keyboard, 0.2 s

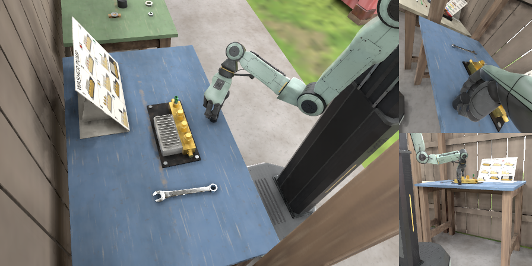R 170 916 799, 0 100 -1, -53 0 -85, 27, tips 20 34 148, 30 80 150, 8 80 149, -13 49 72. Base. Camera 1817, 9 80 60, 99 -11 0

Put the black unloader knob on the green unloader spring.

> a1 r9 s1 x15 ring 0 0 -1
